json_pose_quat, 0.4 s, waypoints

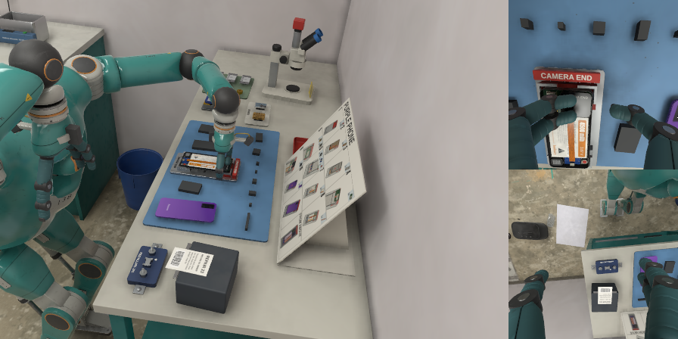R 308 -251 275, 0 0 -100, 0 100 0, 126, tips 0 -75 146, 12 74 147, -12 74 147. L 516 174 34, 0 0 -100, 5 -100 0, 41, tips 0 30 130, 12 -29 130, -12 -29 130. Base. Camera 694 -777 782, -7 79 -60, 98 15 9
{"right": {"position": [0.308, -0.251, 0.275], "rotation": [0.000, -0.001, -1.000, -0.001], "gripper": 0.126, "thumb": [0.000, -0.075, 0.146], "index": [0.012, 0.074, 0.147], "middle": [-0.012, 0.074, 0.147]}, "left": {"position": [0.516, 0.174, 0.034], "rotation": [0.002, -1.000, -0.024, 0.001], "gripper": 0.041, "thumb": [0.000, 0.030, 0.130], "index": [0.012, -0.029, 0.130], "middle": [-0.012, -0.029, 0.130]}, "base": [0.000, 0.000, 0.000]}

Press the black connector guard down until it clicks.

{"left": {"position": [0.517, 0.174, 0.019], "gripper": 0.042}}
